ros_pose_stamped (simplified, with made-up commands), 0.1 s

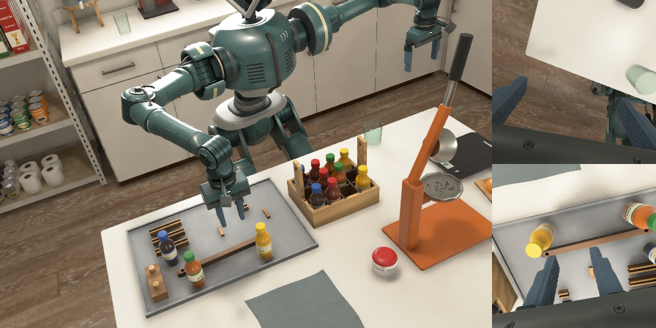R 521 -396 939, 0 1 -100, -15 -99 -1, 39. L 345 443 999, 0 0 -100, 0 -100 0, 110. Base. Camera 1293 -668 1720, -73 32 -61, 50 85 -15
right_pose: {position: {x: 0.5210, y: -0.3963, z: 0.9388}, orientation: {x: -0.997, y: 0.077, z: -0.001, w: 0.004}}
right_gripper: {position: 0.0388}
left_pose: {position: {x: 0.3452, y: 0.4430, z: 0.9988}, orientation: {x: 1.000, y: 0.000, z: 0.000, w: 0.000}}
left_gripper: {position: 0.1100}
base: {forward: 0.0000, left: 0.0000, turn_left: 0.000}

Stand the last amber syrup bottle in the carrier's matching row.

right_pose: {position: {x: 0.5161, y: -0.4498, z: 0.9383}, orientation: {x: -0.997, y: 0.079, z: 0.000, w: 0.000}}
left_pose: {position: {x: 0.3452, y: 0.4429, z: 0.9988}, orientation: {x: 1.000, y: 0.000, z: 0.000, w: 0.000}}
base: {forward: -0.0001, left: -0.0001, turn_left: 0.000}
